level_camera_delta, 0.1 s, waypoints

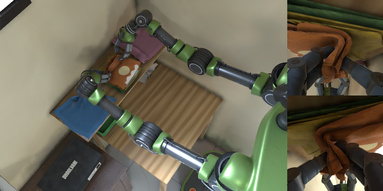R -171 1272 849, -31 70 -64, 81 -15 -56, 0, tips 0 -10 145, 12 6 147, -12 10 148. L -239 1273 747, 50 67 54, -82 15 56, 1, tips 0 10 145, 12 -8 148, -12 -8 148. Base. Camera 2493, -4 90 44, 100 4 0

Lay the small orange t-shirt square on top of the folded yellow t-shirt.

R496499504500500500499t500497497i500506497m500503496 L497499502500499499499t500502498i500496496m500495497 B499500500
